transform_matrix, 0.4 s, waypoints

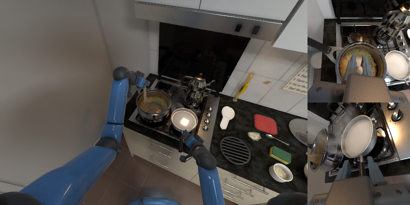R 464 -196 200, 82 8 -57, -32 -76 -56, 42. L 718 45 366, 55 -45 -70, -64 -77 0, 14. Base. Head 0 50. Camera 109 1 911, 64 0 -77, 0 -100 0
right matrix: 0.479 -0.324 0.816 0.464 -0.645 -0.760 0.077 -0.196 0.596 -0.563 -0.573 0.200; gripper: 0.042
left matrix: 0.538 -0.637 0.552 0.718 -0.447 -0.771 -0.454 0.045 0.714 -0.003 -0.700 0.366; gripper: 0.014
base: 0.000 0.000 0.000
head: 0.001 0.872

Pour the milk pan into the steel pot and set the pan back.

right matrix: 0.478 -0.323 0.817 0.463 -0.645 -0.760 0.077 -0.197 0.596 -0.564 -0.572 0.201
left matrix: 0.538 -0.639 0.550 0.673 -0.448 -0.770 -0.455 -0.012 0.714 -0.002 -0.700 0.366; gripper: 0.000
head: 0.004 0.871
